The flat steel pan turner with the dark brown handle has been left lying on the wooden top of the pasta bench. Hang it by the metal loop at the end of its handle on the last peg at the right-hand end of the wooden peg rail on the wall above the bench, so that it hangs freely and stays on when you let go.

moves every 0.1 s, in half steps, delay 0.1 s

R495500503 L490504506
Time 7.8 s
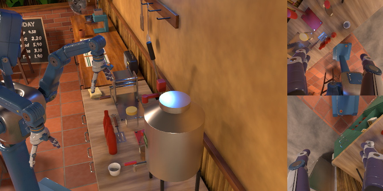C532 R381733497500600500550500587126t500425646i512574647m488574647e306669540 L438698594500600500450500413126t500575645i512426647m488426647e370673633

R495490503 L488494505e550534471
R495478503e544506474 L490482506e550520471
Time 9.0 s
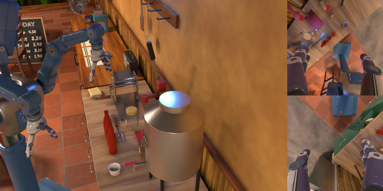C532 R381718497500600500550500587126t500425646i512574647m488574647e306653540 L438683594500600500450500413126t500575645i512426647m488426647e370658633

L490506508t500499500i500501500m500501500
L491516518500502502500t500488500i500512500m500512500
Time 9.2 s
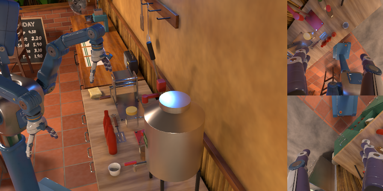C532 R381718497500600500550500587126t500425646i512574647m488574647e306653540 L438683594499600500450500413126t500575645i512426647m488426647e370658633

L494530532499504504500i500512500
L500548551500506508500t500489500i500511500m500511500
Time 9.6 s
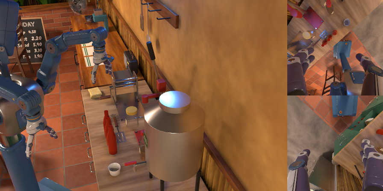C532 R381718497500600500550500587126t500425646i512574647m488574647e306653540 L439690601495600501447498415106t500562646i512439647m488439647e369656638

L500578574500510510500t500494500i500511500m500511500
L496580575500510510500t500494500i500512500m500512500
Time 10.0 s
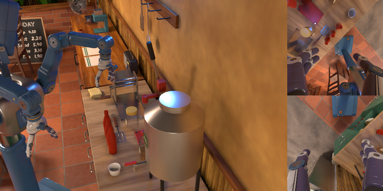C532 R381718497500600500550500587126t500425646i512574647m488574647e306653540 L439707616487599501441493419085t500555646i512453647m488453647e368654651

L494584573500512508500t500491500i500512500m500512500
L495584571501510506500t500491500i500512500m500512500
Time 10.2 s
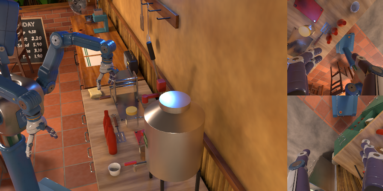C532 R381718497500600500550500587126t500425646i512574647m488574647e306653540 L439716623484599501438491422073t500550646i512460647m488460647e370655659

L493584570501510506500t500491500i500505500m500505500
L491584570501512506500t500491500i500505500m500505500
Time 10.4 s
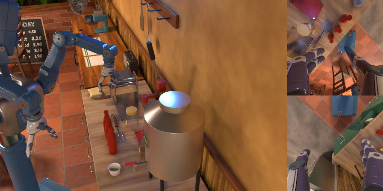C532 R381718497500600500550500587126t500425646i512574647m488574647e306653540 L439725630482598501435489425061t500545646i512467647m488467647e372657666

L491586568501512504500t500489500
L490590566501512504500t500498500
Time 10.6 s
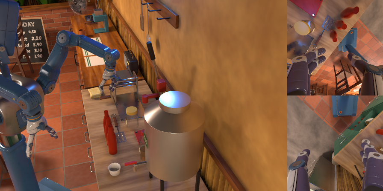C532 R381718497500600500550500587126t500425646i512574647m488574647e306653540 L439734637479598502432487428054t500540646i512468647m488468647e374660673

L490590566501512504500t500489498i500510498m500510498
L488594565501514504500t500496499i500503499m500503499
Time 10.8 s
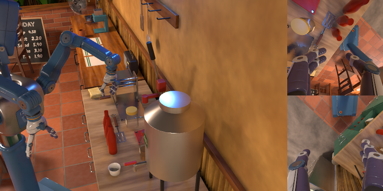C532 R381718497500600500550500587126t500425646i512574647m488574647e306653540 L438744643478597503429486431049t500536646i512470647m488470647e377664681

L489590563501514502500t500486497i500508498m500508498
L487592563501514502500t500500501i500495501m500495501
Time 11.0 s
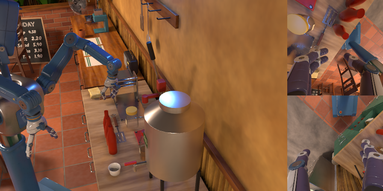C532 R381718497500600500550500587126t500425646i512574647m488574647e306653540 L438754649477597504426485435039t500531645i512475646m488474646e380670688

L487596561500514502500i500495501m500495501
L486596556500514500500
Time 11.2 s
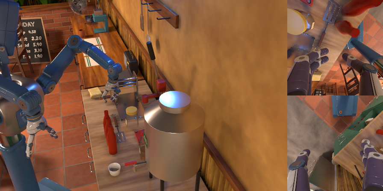C532 R381718497500600500550500587126t500425646i512574647m488574647e306653540 L437764654476597505422484439036t500528645i512474646m488474646e382678696

L487600554500516500500
L488596550500516498500
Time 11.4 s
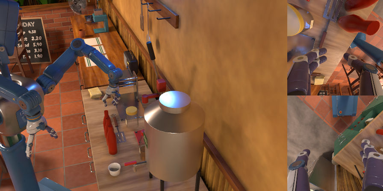C532 R381718497500600500550500587126t500425646i512574647m488574647e306653540 L437775659477597506419484444043t500531646i512471646m488471646e385686702

L486596548499516496500
L488594542498518493500
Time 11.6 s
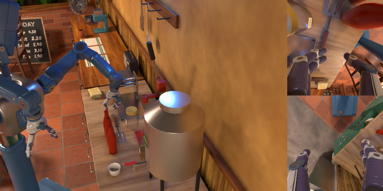C532 R381718497500600500550500587126t500425646i512574647m488574647e306653540 L437785663478597506416484449043t500531646i512470646m488470646e386694706

L489590536496518491500
L490572531496516491500
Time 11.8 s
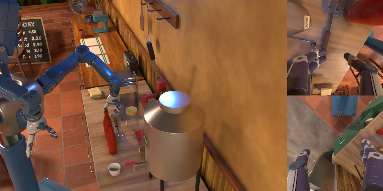C532 R381718497500600500550500587126t500425646i512574647m488574647e306653540 L437796666481598507412486455044t500531646i512470646m488470646e387701710

L490548522498512491500
L489520518499506494500
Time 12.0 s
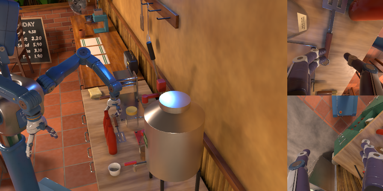C532 R381718497500600500550500587126t500425646i512574647m488574647e306653540 L438804667484599506409488460044t500531646i512470646m488470646e388706711

L486500513
hold
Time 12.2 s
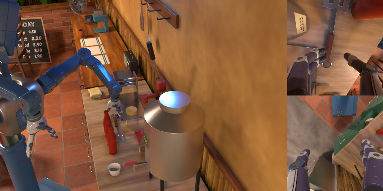C532 R381718497500600500550500587126t500425646i512574647m488574647e306653540 L439806667486599506408490461044t500531646i512470646m488470646e388707711

hold
hold
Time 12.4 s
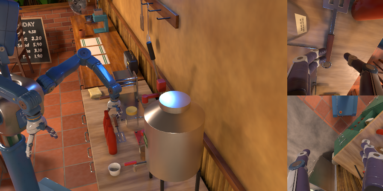C532 R381718497500600500550500587126t500425646i512574647m488574647e306653540 L439806667487599506408490461044t500531646i512470646m488470646e388707711

hold
L482492516
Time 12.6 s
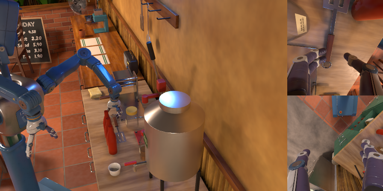C532 R381718497500600500550500587126t500425646i512574647m488574647e306653540 L439806667487599506408490461044t500531646i512470646m488470646e388707711

L479490518500500502500
hold
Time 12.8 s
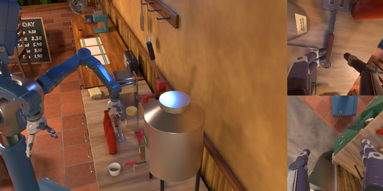C532 R381718497500600500550500587126t500425646i512574647m488574647e306653540 L439806667487599506408490461044t500531646i512470646m488470646e388707711

hold
hold
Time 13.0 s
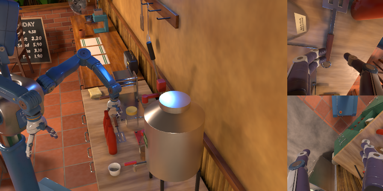C532 R381718497500600500550500587126t500425646i512574647m488574647e306653540 L438805667487599506408490461044t500531646i512470646m488470646e387709712

hold
L486510517499504498500t500495500i500505500m500505500
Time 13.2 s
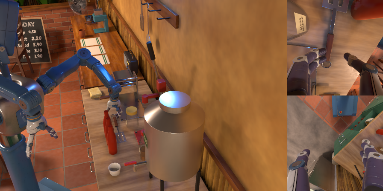C532 R381718497500600500550500587126t500425646i512574647m488574647e306653540 L438805667487599506408490461044t500531646i512470646m488470646e387708712

L492528517496508493500
L496540516492512490500
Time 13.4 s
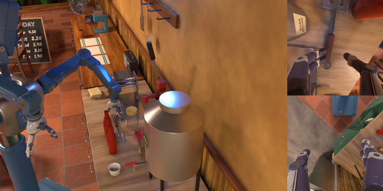C532 R381718497500600500550500587126t500425646i512574647m488574647e306653540 L439808667488599506407491463040t500529646i512472646m488472646e387709712

L499542514493514488500t500493498i500504499m500504499
L497534512495512488500t500499500i500501500m500500501
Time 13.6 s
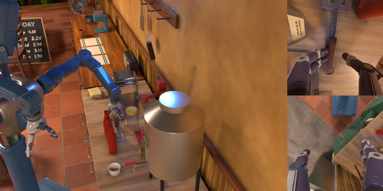C532 R381718497500600500550500587126t500425646i512574647m488574647e306653540 L441813667492600503406494468034t500526646i512475646m488475646e388710712

L495524511496510491500m500501500
L489514510495506495500
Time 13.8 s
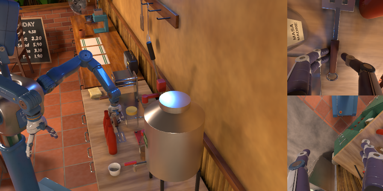C532 R381718497500600500550500587126t500425646i512574647m488574647e306653540 L442817667497600502404497472031t500524645i512476646m488475647e389711711

L487506511
L485500513
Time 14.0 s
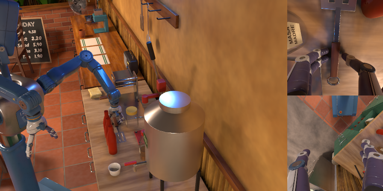C532 R381718497500600500550500587126t500425646i512574647m488574647e306653540 L443819667498600501404499474032t500525646i512476646m488476646e390711710

Lm500499501
Lt500495500i500504501m500504501
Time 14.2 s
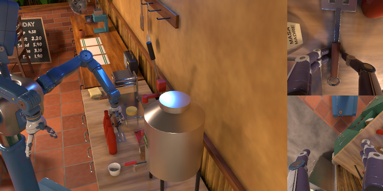C532 R381718497500600500550500587126t500425646i512574647m488574647e306653540 L443819667499600500404499474032t500525645i512476646m488476646e390711710

hold
L482498514500500502500m500504500
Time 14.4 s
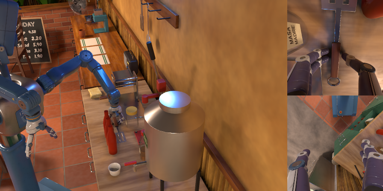C532 R381718497500600500550500587126t500425646i512574647m488574647e306653540 L443819667499600500404499474030t500524646i512477646m488477646e390711710

Lt500495500i500505500m500505500
Lt500495500i500505500m500505500
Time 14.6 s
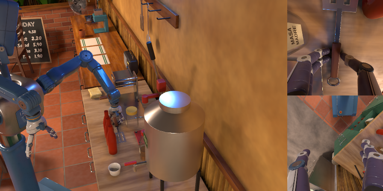C532 R381718497500600500550500587126t500425646i512574647m488574647e306653540 L443819667500600500403500474025t500521645i512479647m488479647e390711710

Lt500495500m500505500
Lt500495500i500505500m500505500
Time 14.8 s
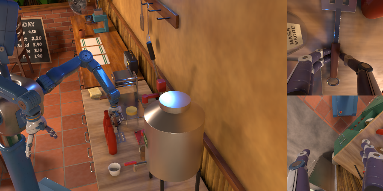C532 R381718497500600500550500587126t500425646i512574647m488574647e306653540 L443819666499600500403500474020t500519646i512482646m488482647e390711710

Lt500499500i500501500m500501500
Lt500489495i500508497m500508497
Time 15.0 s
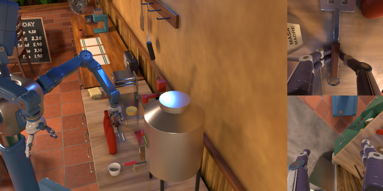C532 R381718497500600500550500587126t500425646i512574647m488574647e306653540 L443819666499600500403499474019t500519646i512482647m488483647e390711710

Lt500478490i500516494m500515494
Lt500472485i500521491m500521491
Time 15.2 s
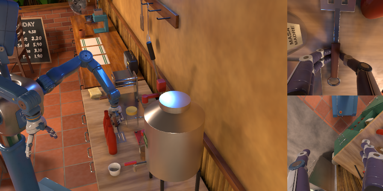C532 R381718497500600500550500587126t500425646i512574647m488574647e306653540 L443819666499600500403499474017t500518645i512483646m488483646e390711710

Lt500473486
L482494514
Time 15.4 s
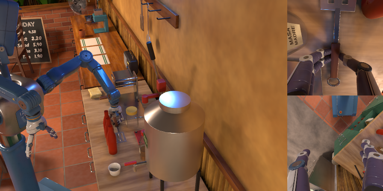C532 R381718497500600500550500587126t500425646i512574647m488574647e306653540 L443820667499600500403499474016t500517645i512484646m488484646e390711710

L482488516
L482478516501498502500
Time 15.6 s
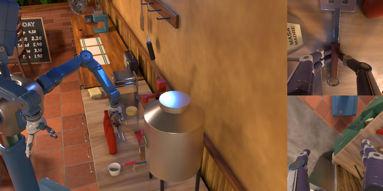C532 R381718497500600500550500587126t500425646i512574647m488574647e306653540 L443819666499600500403500474016t500517644i512484646m488484646e390711710

L479466518505494503500
L477448519509490504500
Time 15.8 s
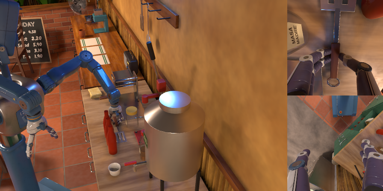C532 R381718497500600500550500587126t500425646i512574647m488574647e306653540 L443818667499600501404499473016t500516644i512484646m488484646e389712711

L474432520513486505500
L474426520515486506500
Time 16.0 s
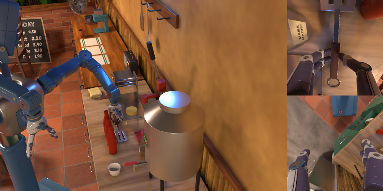C532 R381718497500600500550500587126t500425646i512574647m488574647e306653540 L442813667498600505405499469016t500516644i512484646m488484646e388712712

L479432519513488505500
L481450518510492502500
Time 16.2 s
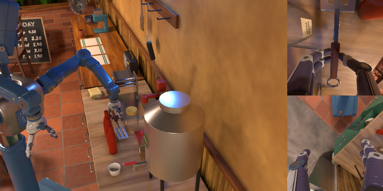C532 R381718497500600500550500587126t500425646i512574647m488574647e306653540 L442806668496599510406500465016t500516644i512484646m488484646e387710713

L484472517
hold
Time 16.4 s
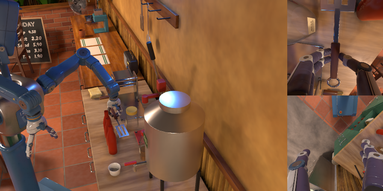C532 R381718497500600500550500587126t500425646i512574647m488574647e306653540 L442802668496599513407501462016t500516644i512484646m488484646e387708712

L483494518
hold
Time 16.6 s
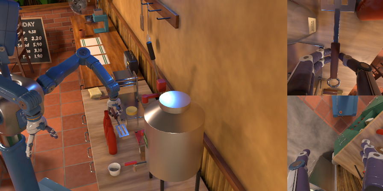C532 R381718497500600500550500587126t500425646i512574647m488574647e306653540 L442802668496599513407501462016t500516644i512484646m488484646e387707712

L484484517500500502500
L484464515501500502500
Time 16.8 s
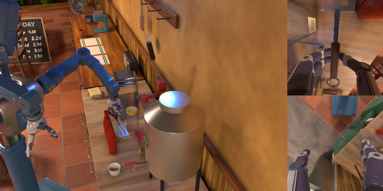C532 R381718497500600500550500587126t500425646i512574647m488574647e306653540 L442802668496599513407501462016t500516644i512484646m488484646e387707712

L491438510504502499500
L501414506508504494500
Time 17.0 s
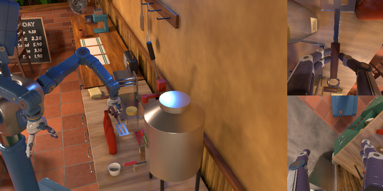C532 R381718497500600500550500587126t500425646i512574647m488574647e306653540 L442798668496599514407501463016t500516644i512484646m488484646e386706712

L512398503513510491500
L518390502517516488500
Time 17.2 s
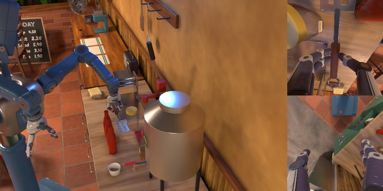C532 R381718497500600500550500587126t500425646i512574647m488574647e306653540 L444789667500599517407506465015t500516644i512484646m488484646e385702711

L522394503522518487500
L524396510526520488500
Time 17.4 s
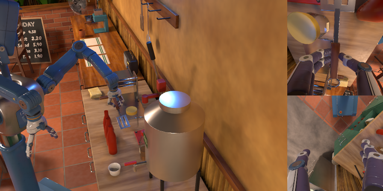C532 R381718497500600500550500587126t500425646i512574647m488574647e306653540 L447778666506597524405512472015t500516644i512484646m488484646e385692707

L529398515528522488500
L529406515528524488500
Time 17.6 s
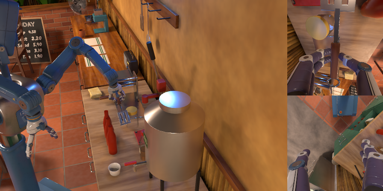C532 R381718497500600500550500587126t500425646i512574647m488574647e306653540 L451767666512594533404519481015t500516644i512484646m488484646e383683700

L531410518528522488500
L533410518530522489500
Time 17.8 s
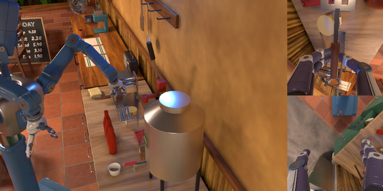C532 R381718497500600500550500587126t500425646i512574647m488574647e306653540 L455758667520589540404525491015t500516644i512484646m488484646e381676695

L533414518529522491500
L535414517531522491500
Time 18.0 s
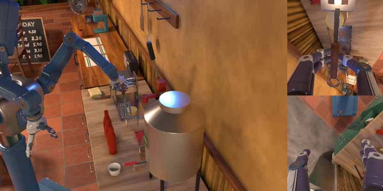C532 R381718497500600500550500587126t500425646i512574647m488574647e306653540 L460749669526584547404529502015t500516644i512484646m488484646e379671690

L536414519531520491500
L538412520533520492500
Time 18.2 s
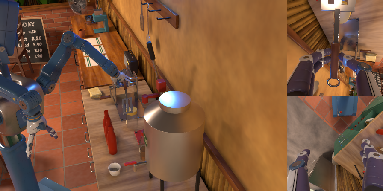C532 R381718497500600500550500587126t500425646i512574647m488574647e306653540 L464740670533578554406531513015t500516644i512484646m488484646e377667686

L538412520531522491500
L537414517531522491500t500475487i500521491m500521491
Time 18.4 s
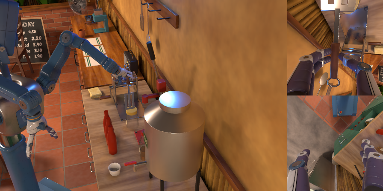C532 R381718497500600500550500587126t500425646i512574647m488574647e306653540 L469731671539570560408532523015t500516644i512484646m488484646e376664682

L541412518531522491500
L541412518531520491500
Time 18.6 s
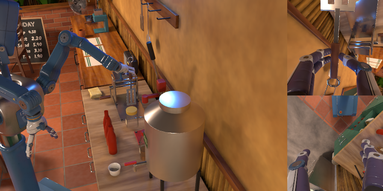C532 R381718497500600500550500587126t500425646i512574647m488574647e306653540 L474722673546562563411531534015t500516644i512484646m488484646e375663680

L541412518531520491500
L543410517533522490500
